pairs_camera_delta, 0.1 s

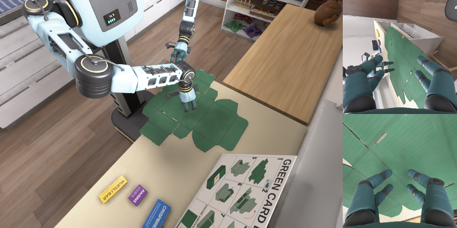R 80 -42 806, 16 51 85, -27 -80 53, 30, tips 19 -23 132, 19 23 131, -19 23 131, -19 -23 131. L 26 -241 888, -25 97 -2, 20 7 98, 69, tips 18 43 131, 19 -43 131, -19 -43 131, -19 43 131. Base. Camera 1443, -5 -53 -85

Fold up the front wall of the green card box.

R: position x=+10 y=-14 z=+16 rotation rx=-1.6 ry=-7.8 rz=-4.5 grip=-2 thumb thumb_x=+0 thumb_y=+1 thumb_z=+0 index index_x=+0 index_y=-1 index_z=+0 middle middle_x=+0 middle_y=-1 middle_z=+0 ring ring_x=+0 ring_y=+1 ring_z=+0 | L: position x=-30 y=-12 z=+15 rotation rx=-6.5 ry=+0.5 rz=+7.7 grip=+1 thumb thumb_x=+0 thumb_y=+0 thumb_z=+0 index index_x=+0 index_y=-1 index_z=+0 middle middle_x=+0 middle_y=-1 middle_z=+0 ring ring_x=+0 ring_y=+1 ring_z=+0 | base forward=+0 left=+0 turn_left=+0.0
